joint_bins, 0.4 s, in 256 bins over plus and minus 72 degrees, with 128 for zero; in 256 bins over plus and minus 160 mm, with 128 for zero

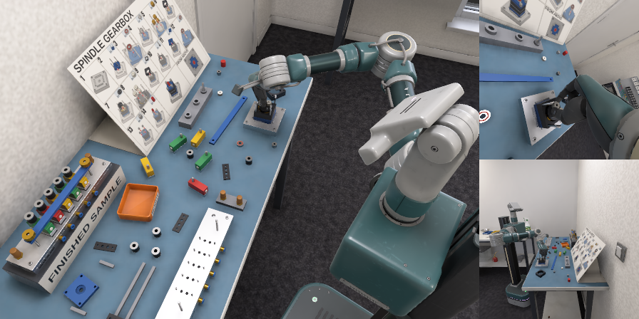R joints 105 61 -101 112 -120 93 -101, 537 -290 86, -10 -14 -99, 85 -53 -1, 4, tips 15 33 124, 15 61 126, 7 44 68, -10 41 60, -21 41 54. Torso joints 601. Base. Camera 86 461 915, 35 -50 -79, -81 -58 0

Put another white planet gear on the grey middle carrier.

127 128 128 128 127 127 128 0 128 128 128 128 128 128 128 128 128 128 128 128 128 128 128 128 128 128 128
